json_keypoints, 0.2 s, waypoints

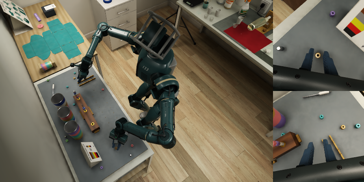R 578 -205 117, 50 -3 -87, -5 -100 0, 26. L 438 386 59, 36 35 -87, 70 -71 0, 26. Base. Camera 408 753 1287, -17 -51 -84, -95 32 -1
{"right": {"points": [517.6, -201.6, 221.1, 578.8, -182.2, 117.1, 576.3, -227.9, 117.2]}, "left": {"points": [395.4, 344.0, 162.9, 454.3, 369.4, 58.9, 422.2, 401.9, 58.7]}, "base": [0.0, 0.0, 0.000]}

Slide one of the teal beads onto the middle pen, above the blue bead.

{"right": {"points": [530.3, -249.7, 209.8, 592.7, -235.0, 105.8, 586.7, -280.4, 105.9]}, "left": {"points": [395.4, 344.0, 162.3, 454.2, 369.4, 58.3, 422.1, 401.9, 58.2]}}
